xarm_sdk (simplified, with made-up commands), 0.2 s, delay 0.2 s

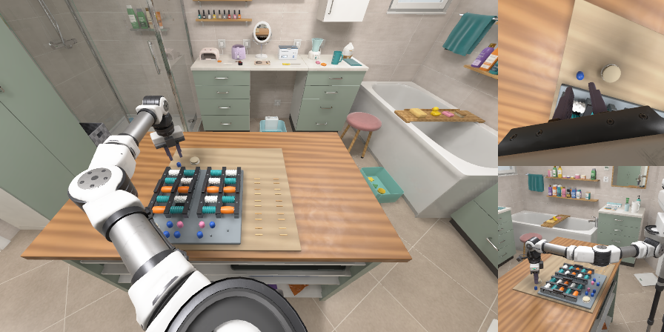R 875 204 78, 0 -1 -100, 37 -93 1, 29. Base. Camera 251 -13 587, 71 -11 -70, -16 -99 0
arm.set_servo_cartesian([875.5, 204.3, 77.9, 179.4, 0.5, 21.5])
arm.set_gripper_position(222)
base.move(0.0, 0.0, 0.0)

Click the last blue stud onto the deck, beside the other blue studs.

arm.set_servo_cartesian([882.6, 207.4, 57.6, 179.4, 0.3, 22.1])
